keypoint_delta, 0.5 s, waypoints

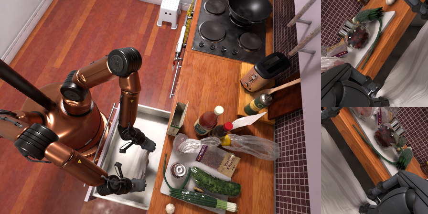R -46 953 -20, 4 100 0, 100 -4 -7, 4, tips 14 26 105, 20 42 106, 3 43 106, -11 39 102. L -8 951 141, 3 100 -1, -92 3 39, 3, tips 13 -26 105, 18 -41 105, 3 -41 106, -10 -39 102. Camera 1833, 5 93 37, 100 -6 0

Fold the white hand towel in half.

R512421496528499498519495498t501525491i496485493m500492496r500501500 L511420501528499490519496493t502476491i498515494m501507496r500500500
